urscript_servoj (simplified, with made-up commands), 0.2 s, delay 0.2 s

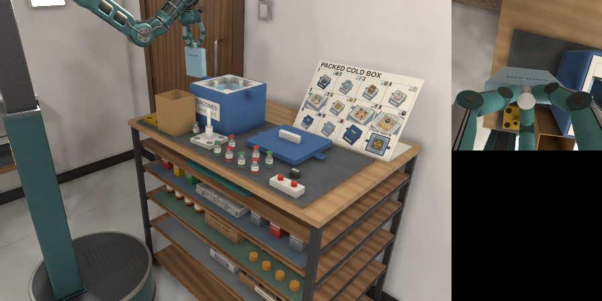R joints 2 43 89 46 -108 117, 611 66 1177, 20 5 -98, -14 -99 -8, 16, tips 0 -16 152, 13 8 152, -14 8 152. Torso joints 839. Base. Camera -172 -1360 1438, 50 75 -44, 83 -56 0
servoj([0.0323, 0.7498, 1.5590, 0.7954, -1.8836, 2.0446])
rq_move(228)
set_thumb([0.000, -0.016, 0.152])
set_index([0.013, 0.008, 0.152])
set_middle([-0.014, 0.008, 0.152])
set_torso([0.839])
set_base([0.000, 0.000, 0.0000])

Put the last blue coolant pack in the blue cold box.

servoj([0.0448, 0.7909, 1.5247, 0.7714, -1.8646, 2.0889])
rq_move(254)
set_thumb([0.000, 0.003, 0.141])
set_index([-0.011, -0.007, 0.135])
set_middle([0.010, -0.008, 0.134])
set_base([0.000, 0.000, 0.0003])
